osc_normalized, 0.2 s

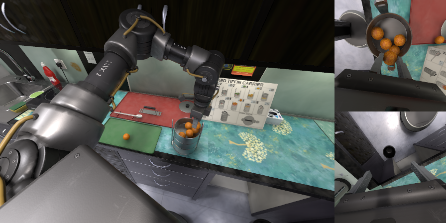R 355 -524 327, 0 0 -100, 0 100 0, 110. L 521 133 209, 0 0 -100, 100 5 0, 37. Base. Head 33 44. Camera 119 44 658, 61 39 -69, 54 -84 0

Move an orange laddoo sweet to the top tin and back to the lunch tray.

[0.000, 0.000, 0.000, 0.000, 0.000, 0.000, -1.00, 0.000, 0.011, -0.028, -0.001, 0.000, -0.040, 0.40, 0.000, 0.000, 0.000, 0.000, 0.000]
